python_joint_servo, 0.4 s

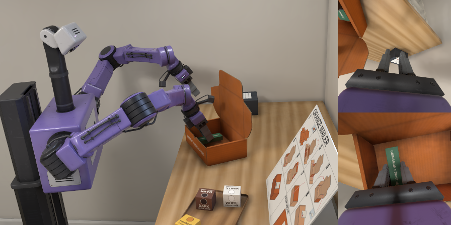R joints 119 1 66 80 -60 -72 -99, 558 99 37, 42 12 -90, 28 -96 0, 33. L joints 150 59 51 114 -61 -93 91, 532 294 160, 52 15 -84, -27 96 0, 27. Torso joints 567. Base. Camera 440 -1428 742, -1 93 -36, 100 -2 -10
right.servo_j([2.082, 0.011, 1.160, 1.400, -1.043, -1.249, -1.722])
right.gripper.move(0.033)
left.servo_j([2.620, 1.028, 0.887, 1.985, -1.056, -1.622, 1.593])
left.gripper.move(0.027)
torso.move(0.567)
base.move(0.000, 0.000, 0.000)

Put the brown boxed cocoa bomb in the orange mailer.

right.servo_j([2.073, 0.009, 1.148, 1.403, -1.058, -1.232, -1.721])
right.gripper.move(0.044)
